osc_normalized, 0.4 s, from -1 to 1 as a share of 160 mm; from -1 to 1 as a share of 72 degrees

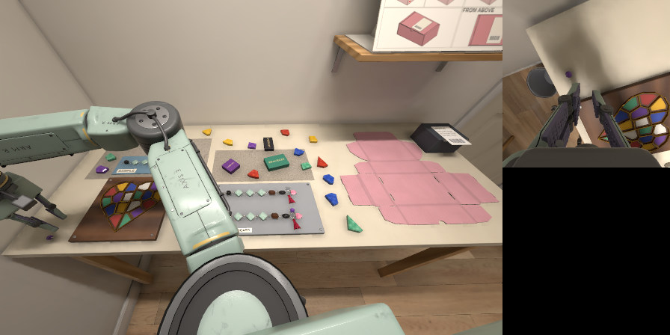R 541 471 843, 0 0 -100, 87 -50 0, 21. Base. Head -11 49. Camera 233 -15 1289, 65 -13 -75, -20 -98 0

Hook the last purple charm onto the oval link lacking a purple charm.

[-0.085, 0.253, -0.094, 0.000, 0.001, 0.059, 0.66, 0.000, 0.000, 0.000, 0.000, 0.000]
